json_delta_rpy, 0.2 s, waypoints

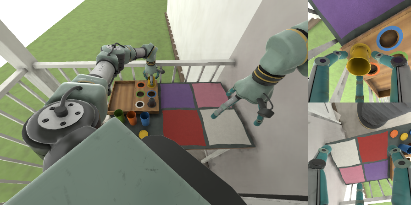R 453 -12 341, 0 0 -100, 0 100 0, 142, tips 0 -82 147, 71 41 147, -71 41 147. L 575 511 98, 6 5 -100, -73 -67 -8, 66, tips 0 41 146, 35 -21 146, -36 -21 146. Base. Head 41 53. Camera 79 50 702, 45 40 -80, 66 -75 0

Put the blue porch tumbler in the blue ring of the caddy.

{"right": {"position": {"x": 0.1, "y": 0.0, "z": -0.1}, "rotation": {"roll": 0.0, "pitch": -0.1, "yaw": 0.0}}, "left": {"position": {"x": -0.1, "y": -0.1, "z": 0.0}, "grip": 0.49, "thumb": {"thumb_x": 0.0, "thumb_y": 2.0, "thumb_z": 0.0}, "index": {"index_x": 2.2, "index_y": -1.2, "index_z": 0.0}, "middle": {"middle_x": -0.9, "middle_y": -0.5, "middle_z": 1.0}}, "head": {"pan": -0.1, "tilt": -0.1}}
